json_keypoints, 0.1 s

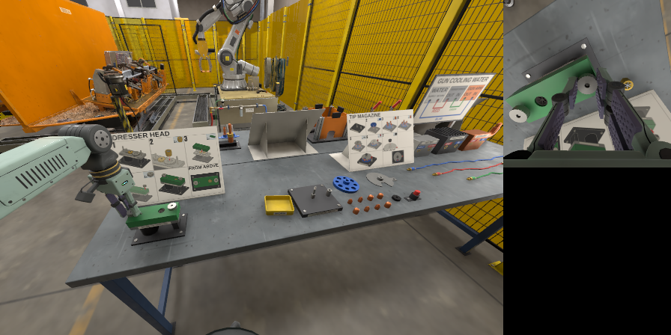R 691 254 117, 0 0 -100, 50 87 0, 25. Base. Camera 241 -23 533, 79 -22 -57, -26 -96 0
{"arm": {"points": [691.2, 253.9, 237.1, 680.0, 234.3, 117.1, 702.5, 273.1, 117.1]}, "base": [0.0, 0.0, 0.000]}

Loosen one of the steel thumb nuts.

{"arm": {"points": [690.9, 253.9, 237.9, 675.9, 227.8, 118.0, 706.0, 279.7, 117.9]}, "base": [-0.1, 0.0, 0.000]}
